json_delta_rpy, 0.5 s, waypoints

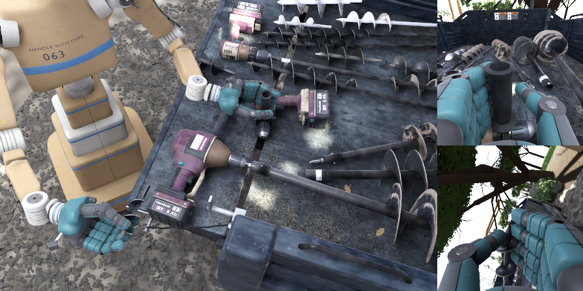R 822 -63 380, 68 71 18, 34 -9 -94, 7, tips 0 -20 180, 43 12 184, 14 12 184, -14 12 184, -43 12 183. L 519 575 152, 64 76 -11, 76 -65 0, 34, tips 0 23 187, 43 -37 192, 14 -37 192, -14 -37 192, -43 -37 192. Camera 1325 -66 1581, -44 25 -86, 45 89 2

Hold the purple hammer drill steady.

{"right": {"position": {"x": 0.5, "y": -0.6, "z": -0.2}, "rotation": {"roll": 0.1, "pitch": 0.1, "yaw": 0.0}, "grip": 0.00, "thumb": {"thumb_x": 0.0, "thumb_y": 18.1, "thumb_z": -7.7}, "index": {"index_x": 0.0, "index_y": -8.1, "index_z": -3.0}, "middle": {"middle_x": 0.0, "middle_y": -8.1, "middle_z": -3.0}, "ring": {"ring_x": 0.0, "ring_y": -8.1, "ring_z": -3.0}, "little": {"little_x": 0.0, "little_y": -8.1, "little_z": -3.0}}, "left": {"position": {"x": 0.8, "y": -1.0, "z": 0.0}, "rotation": {"roll": -0.1, "pitch": -0.1, "yaw": -0.1}, "grip": 0.07, "thumb": {"thumb_x": 0.0, "thumb_y": -77.2, "thumb_z": -30.3}, "index": {"index_x": 0.0, "index_y": 26.6, "index_z": 2.4}, "middle": {"middle_x": 0.0, "middle_y": 26.5, "middle_z": 2.4}, "ring": {"ring_x": 0.0, "ring_y": 26.5, "ring_z": 2.4}, "little": {"little_x": 0.0, "little_y": 26.6, "little_z": 2.4}}}
